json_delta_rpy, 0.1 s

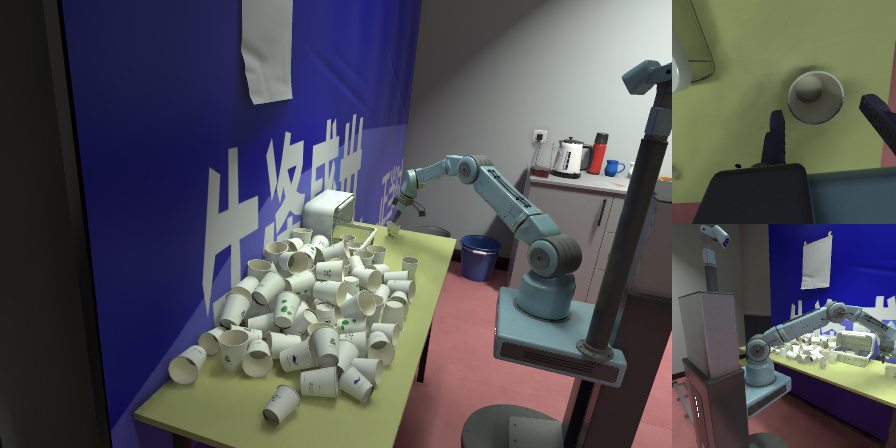R 623 -458 96, 34 1 -94, 2 -100 -1, 72. Base. Camera 270 1438 743, 29 -90 -34, -94 -33 6

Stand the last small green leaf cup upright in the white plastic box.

{"arm": {"position": {"x": 3.1, "y": -0.3, "z": -8.8}}}
